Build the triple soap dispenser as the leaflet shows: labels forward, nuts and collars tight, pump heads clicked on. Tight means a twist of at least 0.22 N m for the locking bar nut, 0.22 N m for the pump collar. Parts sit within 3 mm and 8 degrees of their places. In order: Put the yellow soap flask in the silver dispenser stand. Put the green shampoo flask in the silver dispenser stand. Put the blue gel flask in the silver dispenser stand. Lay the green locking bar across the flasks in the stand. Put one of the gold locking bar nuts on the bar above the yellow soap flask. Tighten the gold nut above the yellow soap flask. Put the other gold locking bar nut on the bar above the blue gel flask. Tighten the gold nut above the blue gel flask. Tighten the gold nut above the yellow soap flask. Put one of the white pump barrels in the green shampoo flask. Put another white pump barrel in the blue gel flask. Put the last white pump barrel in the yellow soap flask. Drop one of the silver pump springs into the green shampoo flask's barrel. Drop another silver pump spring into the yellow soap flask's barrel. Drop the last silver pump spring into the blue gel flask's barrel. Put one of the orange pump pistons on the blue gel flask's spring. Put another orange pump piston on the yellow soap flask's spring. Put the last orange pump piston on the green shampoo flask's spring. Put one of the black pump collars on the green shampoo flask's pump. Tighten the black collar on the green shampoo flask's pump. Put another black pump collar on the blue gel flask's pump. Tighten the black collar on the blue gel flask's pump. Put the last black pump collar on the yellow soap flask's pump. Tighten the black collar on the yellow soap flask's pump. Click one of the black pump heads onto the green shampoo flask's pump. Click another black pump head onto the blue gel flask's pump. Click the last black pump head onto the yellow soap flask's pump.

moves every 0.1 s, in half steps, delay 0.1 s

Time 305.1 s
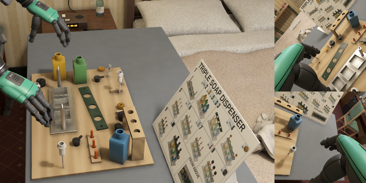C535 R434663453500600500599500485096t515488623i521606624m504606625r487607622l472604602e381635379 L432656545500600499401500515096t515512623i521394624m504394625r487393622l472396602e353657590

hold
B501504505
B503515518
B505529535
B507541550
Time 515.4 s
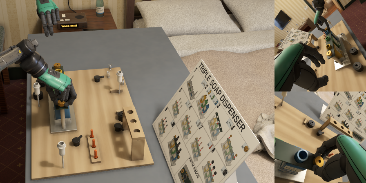C535 R445695513500600501600500494017t515530624i524561625m506563625r490541557l478541551e404625432 L419676602518595476466529590028t515475624i524432625m507432625r490460566l479461560e324654641

R500498500499604502500t501513496m500493497r500501499e519488598
R500500500499602502500r500501499e511490596
R500500500497602501500
R501498498498602499500e512512573
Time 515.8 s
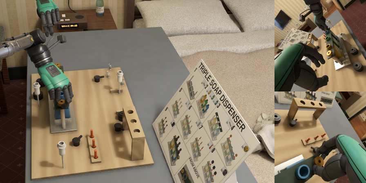C535 R445695513500600501568501427017t515530624i524561625m506563625r490543556l478542551e408621452 L419676602518595476466529590028t515475624i524432625m507432625r490460566l479461560e324654641

R501498498500602500500
R501498498500600500500
R501498498500584500500e509522530
R498498499500564500500e501506525
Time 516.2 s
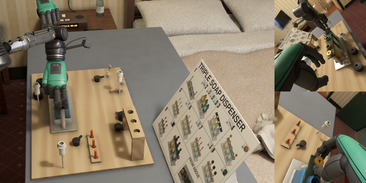C535 R446695512500600500500500400017t515530624i524561625m506564625r490543556l478542551e411626465 L419676602518595476466529590028t515475624i524432625m507432625r490460566l479461560e324654641

R498498499500538500500
Rt502508498i499496499m500494498
hold
hold
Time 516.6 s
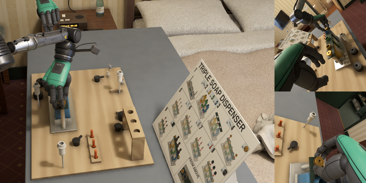C535 R446695512500600499469499405017t515530624i524561625m506564625r490543556l478542551e411627468 L419676602518595476466529590028t515475624i524432625m507432625r490460566l479461560e324654641

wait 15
Rt502506498i499497499m500495498
Rt501502500i500499500m500498500
Rt500499500i500501500m500501500
Ri500501500m500501500
Rt500498500i500502500m500502500
Rt500498500i500503500m500503500
Rt500497500i500503500m500503500
Rt500498500i500504500r500499502l500499502
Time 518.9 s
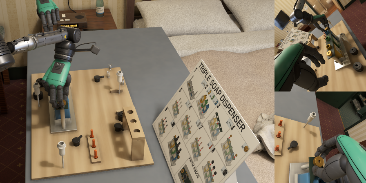C535 R445695512500600500470500405023t515527624i524564626m507566626r490543556l478542551e411627468 L419676602518595476466529590028t515475624i524432625m507432625r490460566l479461560e324654641

Rr500499504l500499503
Rr500497505l501498506
R500498500500496500500r500499506l501499503
R500494500500476500500l500500502e492486498
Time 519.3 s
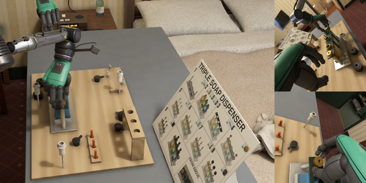C535 R445695512500600500470500405028t515525624i524568626m507568626r490541560l478541554e411627468 L419676602518595476466529590028t515475624i524432625m507432625r490460566l479461560e324654641

R500490500500450500500r500501503l500500502
R497490501501422498500r500500502
R497494501501404498500r500500502e484468458
R498498499500394500500l500500501
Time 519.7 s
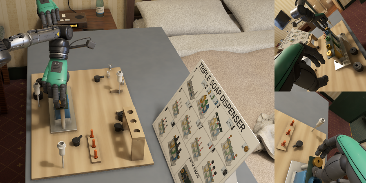C535 R446693512500600500504500400028t515525624i524568626m507568626r490541565l478540557e409623465 L419676602518595476466529590028t515475624i524432625m507432625r490460566l479461560e324654641

R498502499500396500500r500500501
R497506501500412500500e487488442
R499508502500434500500t500502501i500496500m500496500l501499501
R500506500500464500500t500504501i500494500m500494500
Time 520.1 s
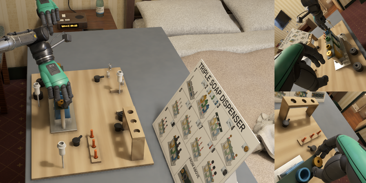C535 R445694513500600500569500428028t515525624i524568626m507568626r490541566l478540558e406619453 L419676602518595476466529590028t515475624i524432625m507432625r490460566l479461560e324654641

Rt500505500i500494500m500494500
Rt500506500i499494500m500499500
Rt500503499i499498499m500498499
Rt500508498i499497499m499495498r500500499
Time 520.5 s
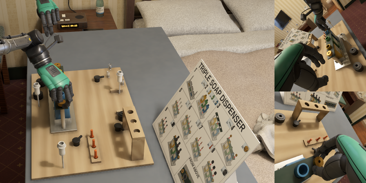C535 R445694513500600500580500440020t515529625i524562626m507565626r490541566l479539559e406619449 L419676602518595476466529590028t515475624i524432625m507432625r490460566l479461560e324654641

Rt501512496i499495498m499492497r500500497l500500497
Rl501500497
R498498499500504500500t501511497i499494498r500500497
R500498500500524500500r500500497l501501498
R500498500500550500500l500500498
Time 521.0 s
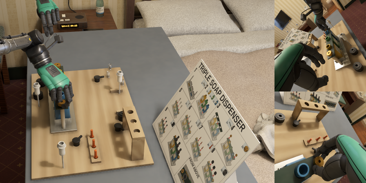C535 R445695513500600500579500439018t515530624i524562626m506564626r490540563l479539557e406619450 L419676602518595476466529590028t515475624i524432625m507432625r490460566l479461560e324654641

R500498500500578500500m500494498r500500497l500500498e509506561
R500498500500598500500r500500497l500500498
R500498500500606500500
R501498498500604500500t502513496i499493498m500493497r500501497l500501498
